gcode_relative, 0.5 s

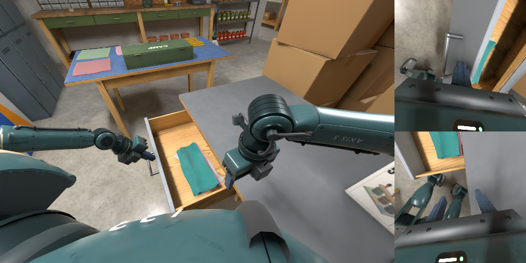R 320 -24 913, 0 1 -100, 70 -71 0, 67. L 392 325 747, 37 -42 -83, 55 -62 56, 0. Base. Head 18 46. Camera 105 26 1282, 66 22 -72, 31 -95 0

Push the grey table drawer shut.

T2 G91 G1 X28.3 Y-33.5 Z-0.1 A-3.7 B-2.7 C0.0 S0.0
